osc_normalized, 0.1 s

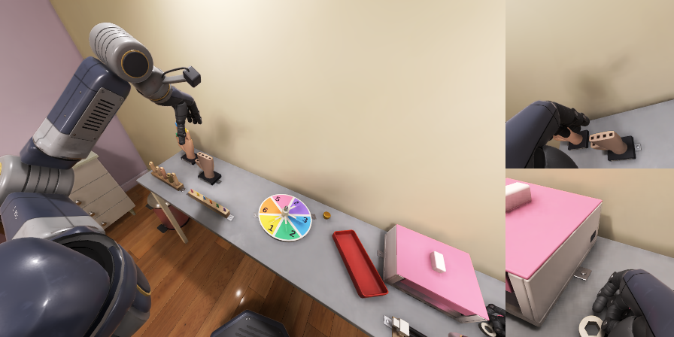R 343 -584 -1, 8 49 -87, 98 -18 -1, 23, tips 17 20 106, 17 74 108, 6 43 74, -9 40 66, -21 39 59. L 486 336 395, 0 0 -100, -99 -16 0, 96, tips 15 12 123, 21 -106 124, 4 -106 125, -13 -107 122, -28 -104 102. Base. Camera 113 25 655, 70 22 -68, 30 -95 0

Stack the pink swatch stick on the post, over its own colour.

[0.000, 0.000, 0.000, 0.000, 0.000, 0.000, 0.51, 0.000, 0.000, 0.000, 0.000, 0.000, 0.000, 0.000, 0.000, 0.000, 0.000, 0.000, 0.000, 0.000, 0.000, 0.000, -0.002, 0.000, 0.001, 0.000, 0.000, 0.000, -1.00, 0.000, 0.000, 0.000, 0.000, 0.000, 0.000, 0.000, 0.000, 0.000, 0.000, 0.000, 0.000, 0.000, 0.000, 0.000, 0.000, 0.000, 0.000]
